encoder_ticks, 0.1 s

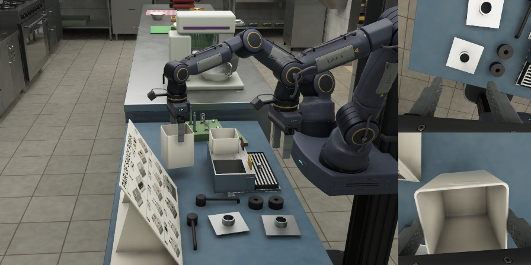R joints -18 64 9 47 -28 79 18, 617 -12 166, 0 0 -100, 21 -98 0, 99. L joints -1 -3 -14 108 -21 71 4, 340 352 270, 0 0 -100, 18 -98 0, 58. Torso joints 528. Base. Camera 668 1473 820, -8 -91 -40, -100 8 1
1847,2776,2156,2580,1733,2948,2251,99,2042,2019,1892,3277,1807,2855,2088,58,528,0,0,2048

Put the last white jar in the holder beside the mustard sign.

1824,2750,2158,2533,1743,3022,2242,86,2042,2019,1892,3277,1807,2855,2088,58,528,0,0,2048
